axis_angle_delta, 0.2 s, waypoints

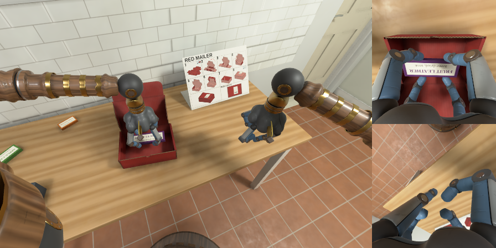R 573 -202 155, 3 1 -100, 78 62 3, 15, tips 0 0 179, 34 0 132, 0 34 132, -34 0 132. L 531 269 109, 0 0 -100, -92 40 0, 74, tips 0 47 179, 49 1 178, -1 -47 178, -49 -1 179. Base. Camera 113 14 729, 64 11 -76, 17 -99 0

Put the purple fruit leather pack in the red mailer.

right position: 0.0 0.0 0.0; gripper: 1.5; thumb: 0.0 -0.1 0.0; index: 0.0 0.0 0.0; middle: 0.1 0.0 0.0; ring: 0.0 0.0 0.0
left position: 0.0 0.0 -0.1; rotation: -0.23 0.86 0.45 0.1; gripper: 5.9; thumb: 0.0 -0.7 -0.2; index: -0.8 -0.5 -0.2; middle: 0.6 0.9 -0.3; ring: 1.1 0.8 -0.4
base: 0.0 0.0 0.0
